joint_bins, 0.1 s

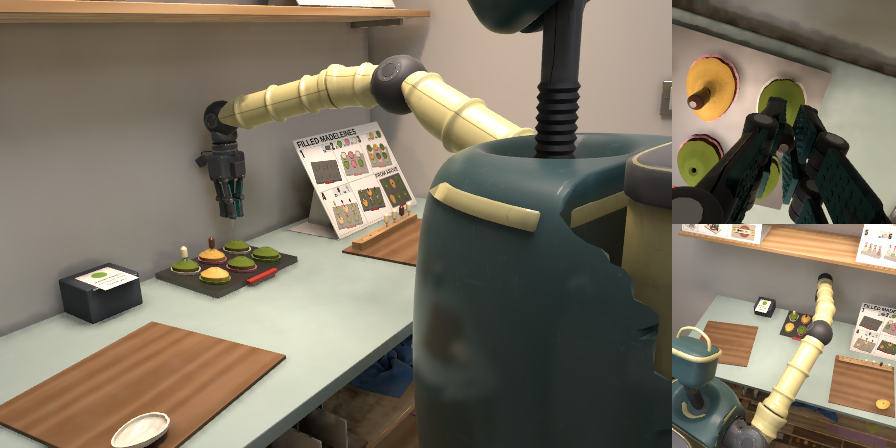R joints 116 6 38 48 -37 -77 10, 994 -84 123, 0 0 -100, 24 -97 0, 10. Torso joints 529. Base. Camera -312 592 514, 76 -58 -29, -62 -78 -5

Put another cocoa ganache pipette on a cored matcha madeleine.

128 129 127 133 128 132 129 18 128 128 128 128
